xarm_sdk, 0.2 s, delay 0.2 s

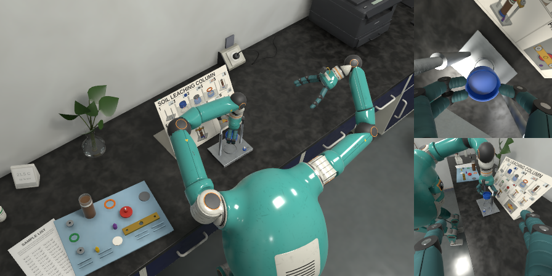R 417 -380 1145, 9 83 -55, 100 -8 4, 126, tips 0 -75 146, 12 74 147, -12 74 147. L 477 -69 942, 5 1 -100, 82 -56 3, 49, tips 0 34 133, 12 -33 132, -12 -31 131. Base. Camera -676 599 2467, 59 -28 -76, -40 -92 2
right.set_servo_cartesian([417.0, -379.5, 1144.9, 176.2, -56.8, 88.3])
right.set_gripper_position(850)
right.move_thumb(0.0, -74.9, 145.6)
right.move_index(11.5, 73.6, 146.7)
right.move_middle(-11.5, 73.6, 146.7)
left.set_servo_cartesian([476.6, -69.4, 941.8, 178.0, -2.2, 55.7])
left.set_gripper_position(331)
left.move_thumb(0.0, 34.1, 133.1)
left.move_index(11.5, -33.4, 131.7)
left.move_middle(-11.5, -30.8, 130.7)
base.move(0.0, 0.0, 0.0)

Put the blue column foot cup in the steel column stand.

right.set_servo_cartesian([416.6, -379.3, 1145.4, 176.2, -56.8, 88.4])
left.set_servo_cartesian([482.3, -70.4, 876.7, 177.7, -2.1, 53.7])
left.set_gripper_position(229)
left.move_thumb(0.0, 27.2, 131.3)
left.move_index(11.5, -27.0, 130.3)
left.move_middle(-11.5, -27.5, 130.1)
base.move(-0.2, -0.1, 0.0)
